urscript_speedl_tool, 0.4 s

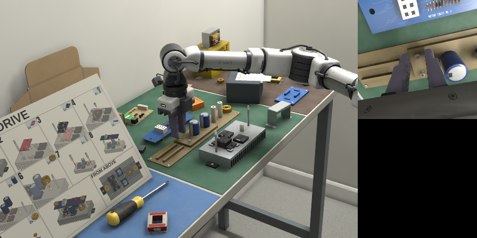R -48 660 1199, -1 100 0, 61 0 79, 23. Base. Camera 697, -3 46 89, 100 7 0

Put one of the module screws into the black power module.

speedl(in_tool([-0.001, 0.000, 0.020, 0.00, 0.00, 0.00]), a=5)
rq_move(255)
set_base([0.000, 0.000, 0.000])
